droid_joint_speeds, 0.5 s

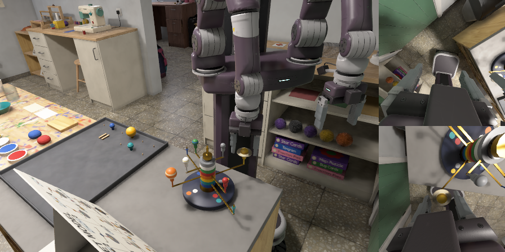R joints -10 14 48 104 1 13 34, 349 -137 123, 0 0 -100, -42 -91 0, 58. L joints -12 15 26 107 0 31 12, 396 120 217, 0 0 -100, 0 -100 0, 94. Torso joints 763. Base. Camera 990 -377 621, -85 9 -51, 14 99 -6

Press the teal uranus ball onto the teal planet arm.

[0.50, -0.44, -0.02, 0.44, 0.00, 0.03, -0.50, 0.39, 0.00, 0.00, 0.00, 0.00, 0.00, 0.00, 0.00, 0.00, 0.000, 0.000, 0.000, 0.000]
